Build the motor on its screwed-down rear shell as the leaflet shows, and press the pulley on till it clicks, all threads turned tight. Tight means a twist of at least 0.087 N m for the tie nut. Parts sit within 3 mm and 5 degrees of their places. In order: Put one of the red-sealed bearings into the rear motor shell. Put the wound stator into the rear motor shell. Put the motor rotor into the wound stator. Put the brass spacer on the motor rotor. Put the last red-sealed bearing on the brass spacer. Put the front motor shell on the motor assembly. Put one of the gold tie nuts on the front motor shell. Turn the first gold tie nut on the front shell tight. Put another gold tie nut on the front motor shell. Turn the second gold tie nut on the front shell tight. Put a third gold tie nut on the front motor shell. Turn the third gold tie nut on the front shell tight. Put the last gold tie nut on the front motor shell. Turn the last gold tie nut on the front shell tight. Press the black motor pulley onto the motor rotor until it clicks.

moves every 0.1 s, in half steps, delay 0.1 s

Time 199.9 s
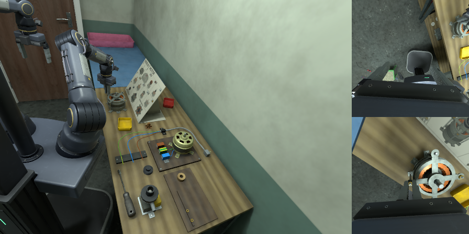C538 R413677513500600500587500451009e400578447 L342616473500600500600500491110e310540403

R502498499502604499500
R502498499502604499500e473524497
R501498497500604500500
R501498497500604500500
R501498497499604498500
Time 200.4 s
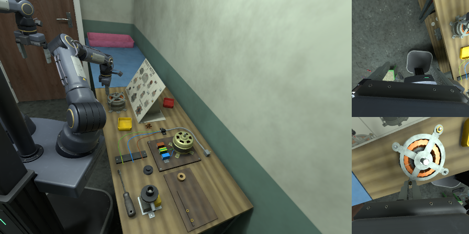C538 R413677514500600500507500400009e392584446 L342616473500600500600500491110e310541403

R501498497499602498500e476526498
R501498497502604499500
R500498496502604499500
R502498495500596500500e483524498
R502498495498562501500
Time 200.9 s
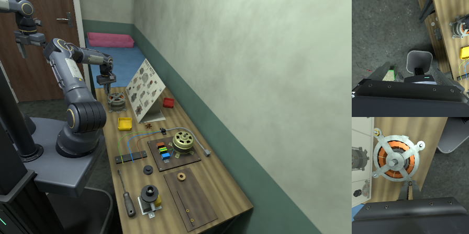C538 R413677514500600501422501438009e387589445 L342616473500600500600500491110e310540403

hold
hold
R500498496500502500500
hold
hold
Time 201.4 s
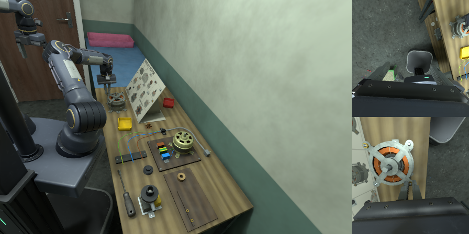C538 R414677514500600501412501453010e385591445 L342616473500600500600500491110e310540403

R500498496498500501510
hold
hold
hold
hold
hold
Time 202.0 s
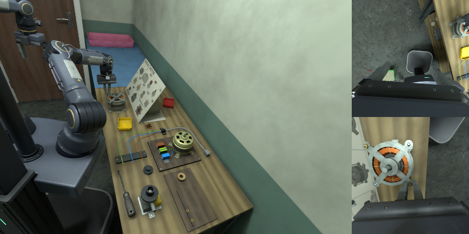C538 R413677514500600500411500454020e385592445 L342616473500600500600500491110e310540403

hold
hold
hold
R503476496
R505454493
R516440480500498500500
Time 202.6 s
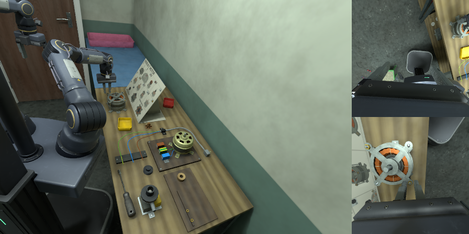C538 R414674513500600500411500454020e385590445 L342616473500600500600500491110e310540403

R529442461500496500500
R545452441500492500500
R558466424500490500500
R562482415500486500500e504456466
R567492410500482500500e507460471
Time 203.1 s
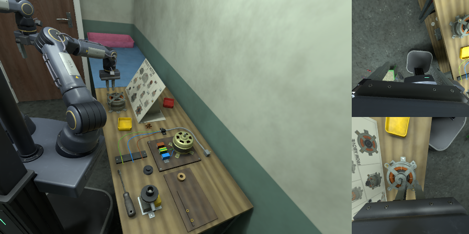C538 R424662499500600500415500448020e386577437 L342616473500600500600500491110e310540403

R567498410500480500500
R568498412499478498500
R568500412499476498500
R568500412500476500500
R566498413500478500500
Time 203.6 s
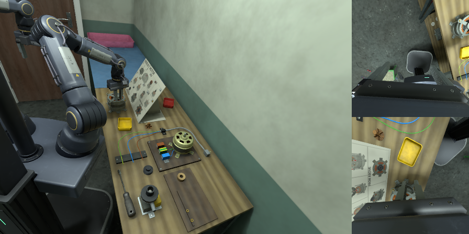C538 R442661475500600501427500432020e392564429 L342616473500600500600500491110e310540403

R568498412499476498500
R566498413499476498500e550464486
R568498412498476501500e557464487
R568500409498476501500
R566500413500478500500
